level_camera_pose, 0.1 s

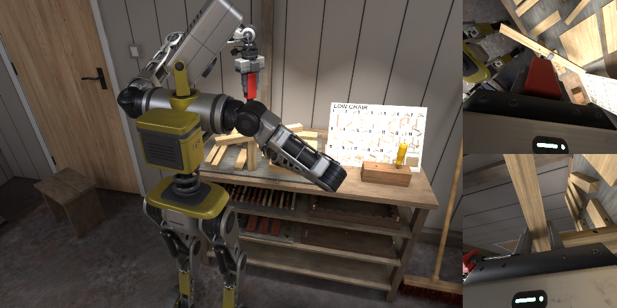R 110 658 1207, -26 -2 96, 0 100 2, 30. L 58 433 1195, 1 100 -1, 86 0 50, 42. Base. Camera 1620, -2 53 85, 100 4 0
R528665552474498596500600502030 L515608549501600499586500550042 B500500500

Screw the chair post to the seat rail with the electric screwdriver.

R528667551473501596502600500019 L514606549501600499586500550032
